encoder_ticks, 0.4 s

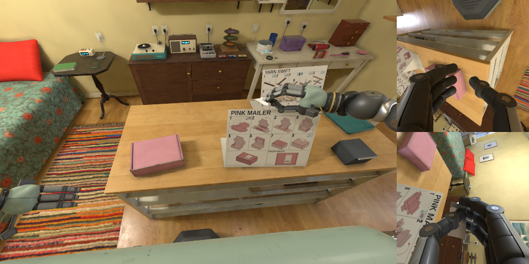R joints 9 107 -31 119 12 32 93, 525 -295 1203, 54 80 -26, 25 15 96, 0, tips 0 -5 144, 23 2 145, 0 8 146, -23 3 146. L joints 101 114 -111 118 -66 25 2, 312 421 988, 21 -58 -79, 15 82 -56, 21, tips 0 20 145, 23 -18 146, 0 -18 147, -23 -18 146. Torso joints 803. Base. Head -5 50. Camera 127 -6 1526, 63 -5 -77, -8 -100 0
2150,3267,1690,3398,2187,2415,3108,0,0,-5,144,23,2,145,0,8,146,-23,3,146,3195,3341,788,3390,1298,2338,2073,21,0,20,145,23,-18,146,0,-18,147,-23,-18,146,803,0,0,2048,1995,2622

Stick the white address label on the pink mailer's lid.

2162,3138,1802,3468,1997,2293,3061,0,0,6,138,23,2,145,0,-9,138,-23,0,145,3215,3215,766,3398,1347,2281,2239,21,0,21,145,23,-17,146,0,-19,147,-23,-18,146,803,0,0,2048,1995,2622
